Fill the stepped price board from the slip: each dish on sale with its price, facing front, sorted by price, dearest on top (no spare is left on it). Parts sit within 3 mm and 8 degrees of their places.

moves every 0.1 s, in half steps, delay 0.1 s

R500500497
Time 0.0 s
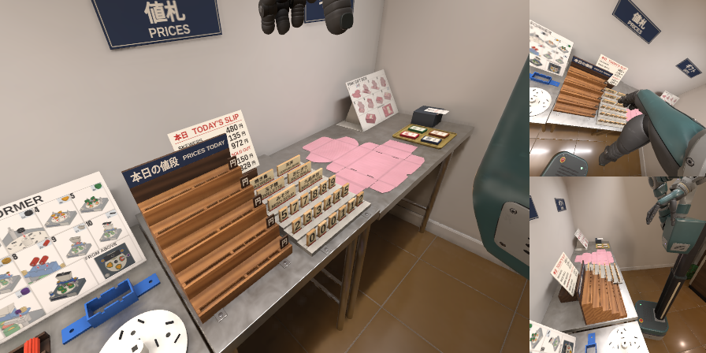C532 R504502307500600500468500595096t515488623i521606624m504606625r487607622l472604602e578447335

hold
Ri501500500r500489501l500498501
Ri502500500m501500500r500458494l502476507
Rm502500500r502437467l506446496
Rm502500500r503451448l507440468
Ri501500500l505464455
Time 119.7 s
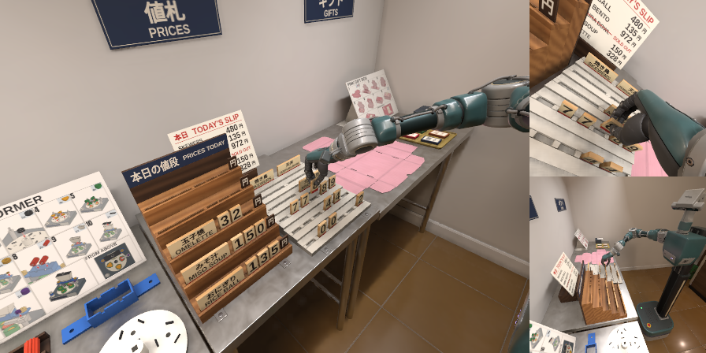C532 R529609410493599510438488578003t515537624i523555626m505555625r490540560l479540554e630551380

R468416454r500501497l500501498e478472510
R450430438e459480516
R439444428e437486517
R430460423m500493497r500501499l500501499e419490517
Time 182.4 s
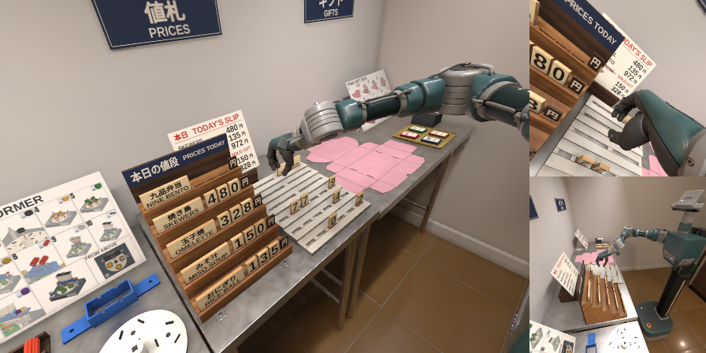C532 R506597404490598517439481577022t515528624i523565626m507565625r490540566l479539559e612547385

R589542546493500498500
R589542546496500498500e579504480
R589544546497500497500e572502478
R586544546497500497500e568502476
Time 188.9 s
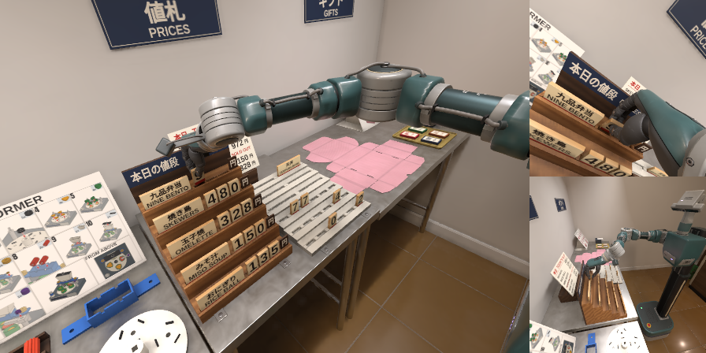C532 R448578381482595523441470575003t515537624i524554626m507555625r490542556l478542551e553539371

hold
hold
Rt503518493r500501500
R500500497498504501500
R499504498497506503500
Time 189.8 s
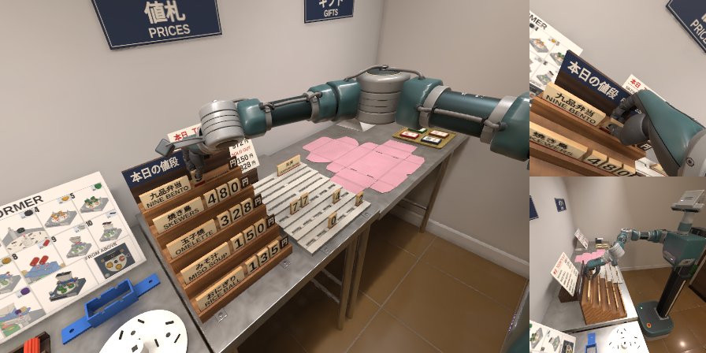C532 R448580381479595523444469576003t516537624i524554626m507555625r490543556l478542551e553540371

R499510498507500505500
R498510501505500503500
R498510501
R499510498t503516494m499491496
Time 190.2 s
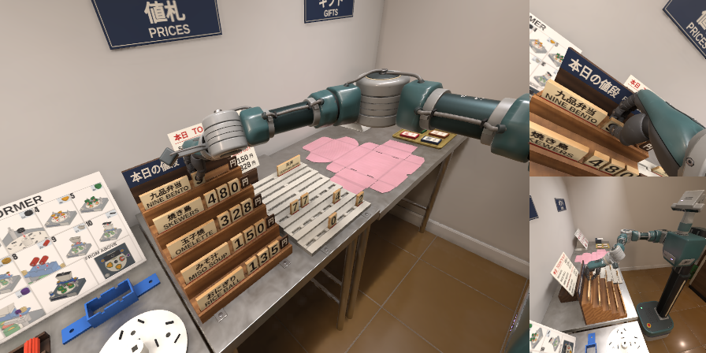C532 R447581382477594526444466575003t516537624i524555626m507556625r490543556l478542551e553542371

R499500498
hold
hold
R500500497
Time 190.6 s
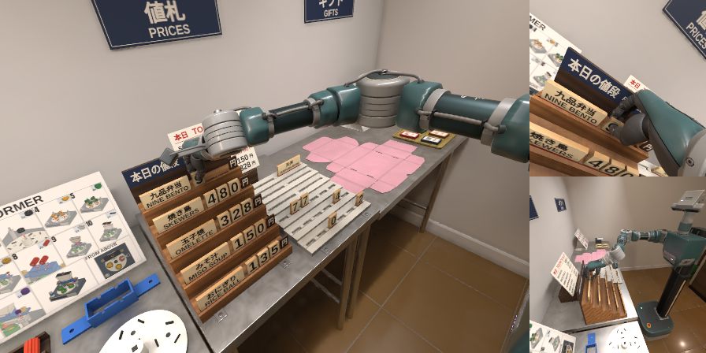C532 R447581382478594526444466576003t516537624i524555626m507556626r490543556l478542551e553542371

hold
hold
Rt502512496i498492497m499493496
R499500498t501504499i499497499m499497499
Rt500499500i500501500m500501500
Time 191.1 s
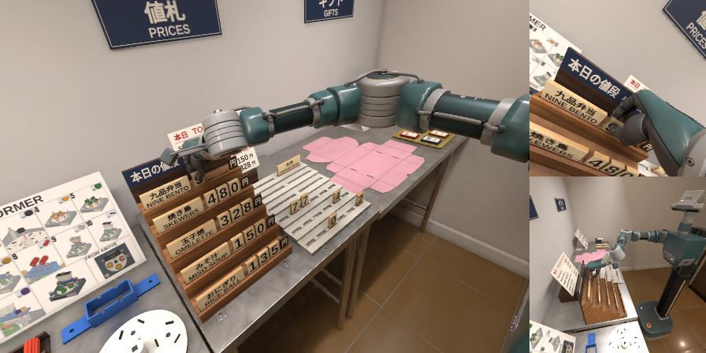C532 R447581382478594526444466576004t516537624i524555626m507556626r490543556l478542551e553542371

Rt500499500i500501500m500501500
Rt500499500i500502500m500502500
Rt500498500i500502500m500502500
Rt500496500i500504500m500504500
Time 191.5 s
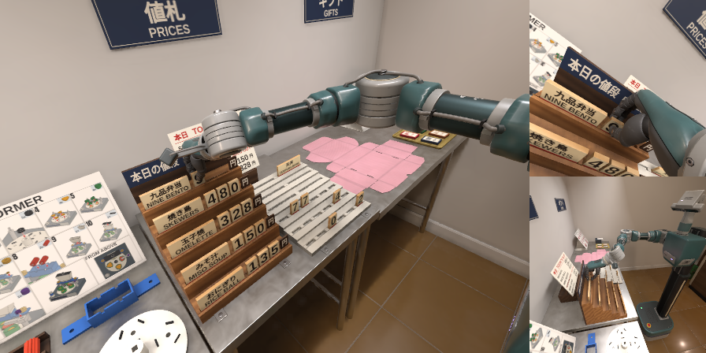C532 R447581382478594526444466576009t516534624i524557626m507558626r490543556l478542551e553542371

Rt500497500
Rt500499500i500504500r500500503l500500503
Rt500501500i500502499r500498506l500499504
R500496497m499500499r500499504l501497506
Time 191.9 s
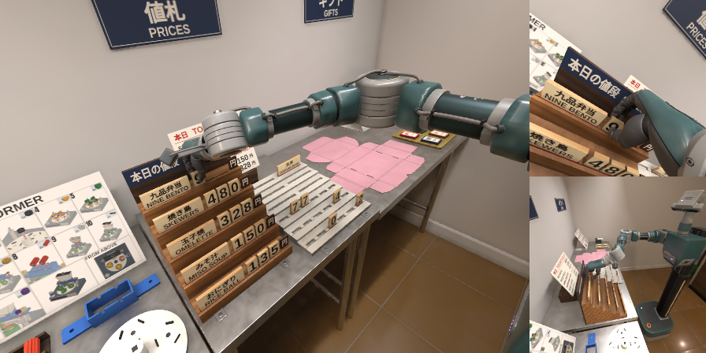C532 R447581382478594526444466576014t516532624i524562625m507561626r490542560l478541554e553542371

R500482497r500498505l501498503
R500468497i499500500r500499504l500500502
R508464501r500498503l500500502
R522470505499500498500t499496500i500503500m500504500r500500502
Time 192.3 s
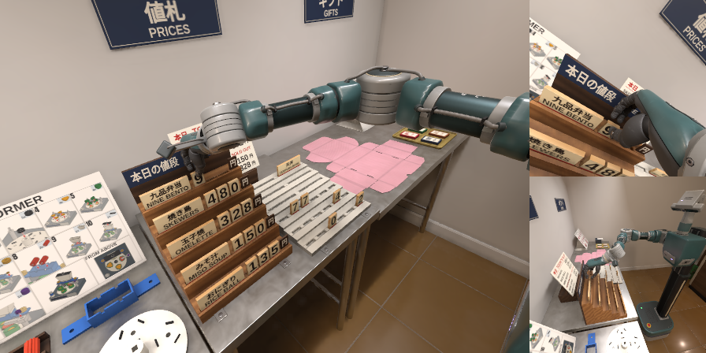C532 R448576382478594526444466576014t516533624i524562625m506561625r490540564l478540557e554539372

R543482509497500497500
R560494508496500495500t500496500i500503500r500500501l501500501e551490528
R579510508495498494500
R592522508494498492500l500499501
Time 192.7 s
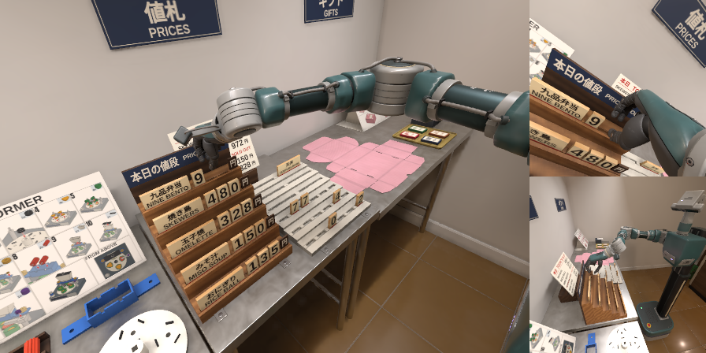C532 R460575384480595524443469576022t515528624i524565625m506565625r490540566l479540559e565538378

R597532509492498493500
R598542510491498492500e588514529
R597552512492500491500
R590558512492500491500
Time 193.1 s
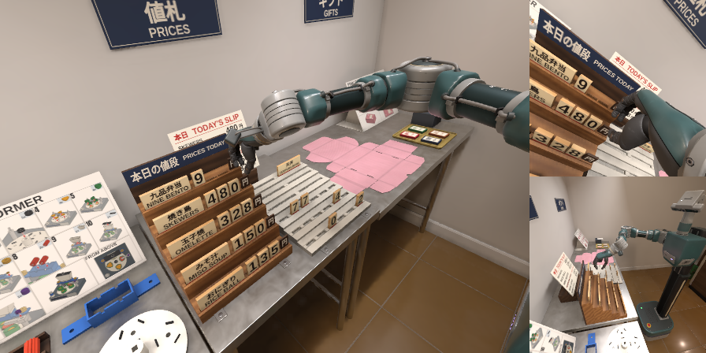C532 R482584387485597518441477577022t515528624i524565625m506565625r490540566l478539560e584541384

R584568515492498491500
R576574518494498492500
R569580519494500492500e564528502
R560582521495500494500e556528499
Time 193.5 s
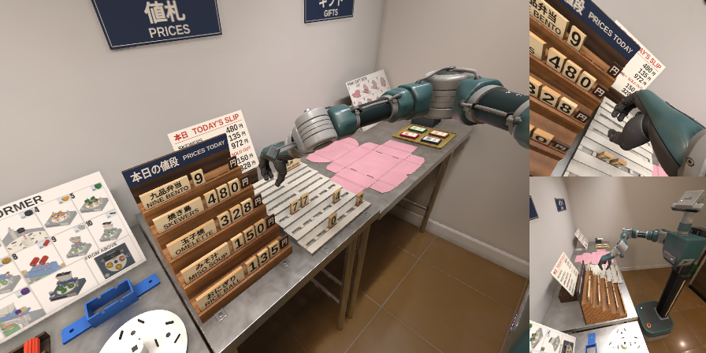C532 R499600391491599513439484578022t515528624i524565625m506565625r490540566l478539560e600548386

R551578518496498495500e549528497
R544570516e540524496
R530552512e530520496
R521534506
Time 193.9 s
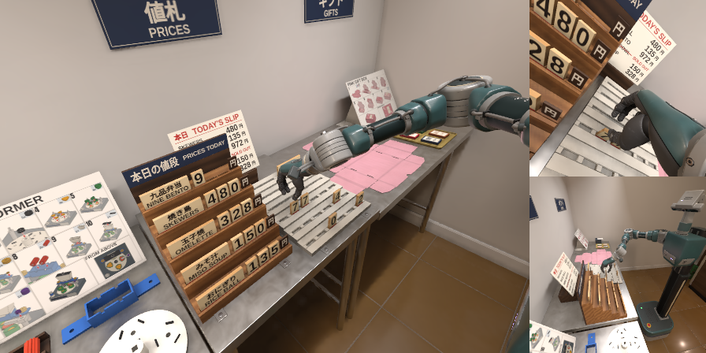C532 R510616395492599511438487577022t515528624i524565625m506565625r490540566l478539560e609553385

R508516501
R502504499
R499498498
hold
R500500497
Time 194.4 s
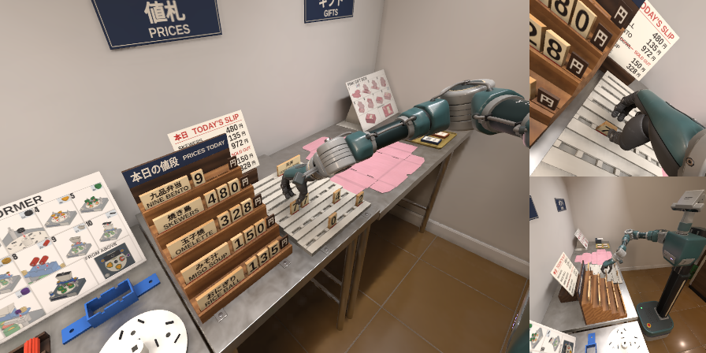C532 R510617396493599511438487577022t515528624i524565625m506565625r490540566l478539560e610554385

R500508497
R500518497499502498500
R499524498
R500522497t500502500i500498500m500498500
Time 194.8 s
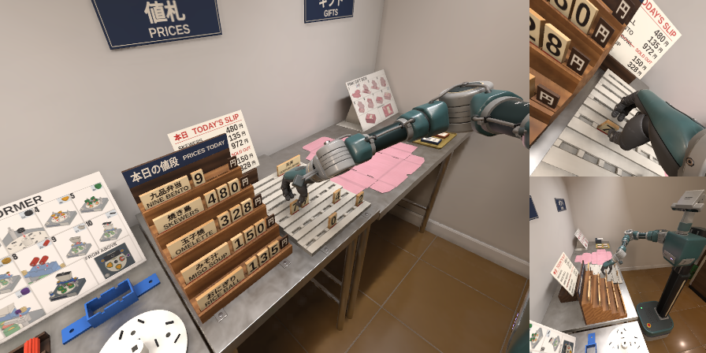C532 R510621396493599510439488578022t515528624i524565625m506565625r490540566l478539560e609556385

R499512496t500504500i500496500m500496500
R500504497t500502500i500498500m500499500
Rt500504499i500499499m500498499l501500499
Rt500501500i500498500m500498500l501500500
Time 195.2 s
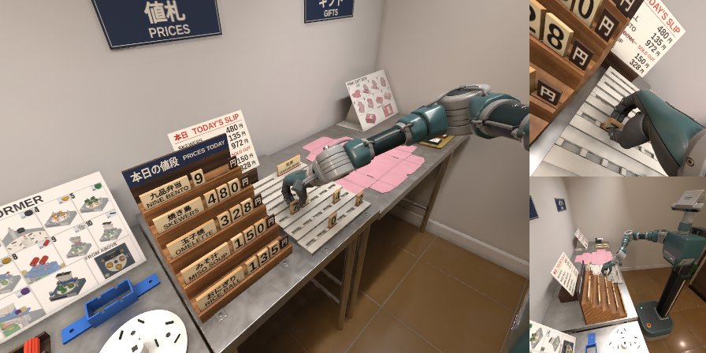C532 R510623396493599511438488578015t515532624i524562625m506562625r490540566l479539559e609557384

Rt500502500i500499500m500499500
Rt500506498i500497499m500497499r500501498l500501499
Rt500502500i500497500m500496500r500501500l500501500
Rt500502501r500500501l500500501
Ri500498501m500497501
